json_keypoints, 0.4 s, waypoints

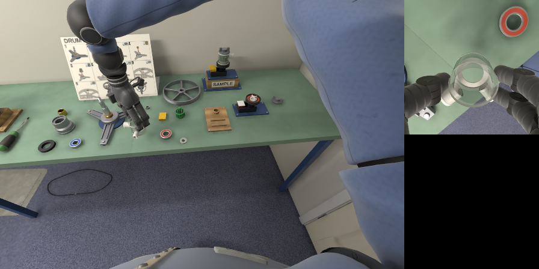R 615 266 109, 0 1 -100, -67 -74 0, 50, tips 0 -36 176, 15 36 178, -15 37 178. Base. Camera 133 0 605, 64 0 -77, 0 -100 0
{"arm": {"points": [615.1, 264.8, 228.8, 638.3, 291.6, 108.9, 591.1, 239.7, 108.7], "thumb": [0.0, -36.4, 176.0], "index": [15.2, 36.0, 177.5], "middle": [-15.2, 36.5, 177.8]}, "base": [0.0, 0.0, 0.000]}

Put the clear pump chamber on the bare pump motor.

{"arm": {"points": [665.2, 130.5, 264.1, 682.4, 152.3, 144.1, 646.4, 110.0, 144.1], "thumb": [0.0, -12.1, 168.2], "index": [15.2, 17.0, 172.6], "middle": [-15.2, 16.5, 172.8]}, "base": [0.0, 0.1, 0.000]}
